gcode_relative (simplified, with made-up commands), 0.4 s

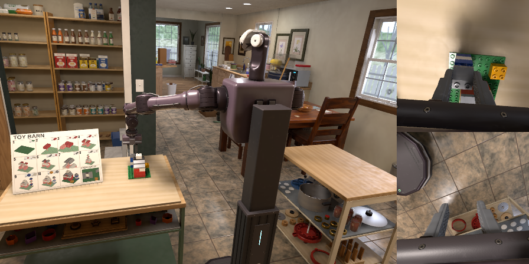R 509 -204 123, 0 0 -100, 96 -30 0, 44. L 488 542 106, 0 0 -100, -1 -100 0, 30. Base. Camera -1032 598 789, 90 -28 -33, -28 -96 5

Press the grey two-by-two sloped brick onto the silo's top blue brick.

T2 G91 G1 X0.2 Y-0.3 Z-5.5 A0.0 B0.0 C0.0 S0.2
